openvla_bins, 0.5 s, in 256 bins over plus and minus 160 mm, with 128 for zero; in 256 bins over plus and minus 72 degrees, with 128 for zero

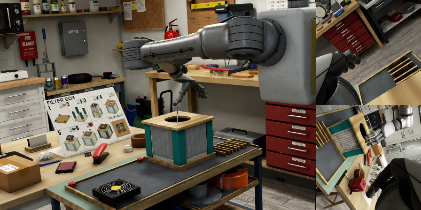R 439 -190 2069, -34 75 57, -76 14 -63, 25, tips 14 22 134, 16 80 135, 7 47 80, -11 43 71. L 145 -6 1800, 7 98 17, -72 16 -68, 104, tips 6 38 116, 25 -143 112, 7 -142 112, -11 -142 109. Base. Camera 617, -7 -98 -21

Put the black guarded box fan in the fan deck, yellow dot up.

128 128 128 128 128 128 62 128 128 128 128 128 128 128 128 128 128 128 128 112 123 104 129 128 128 255 129 122 132 127 138 137 128 137 137 128 136 136 128 128 128
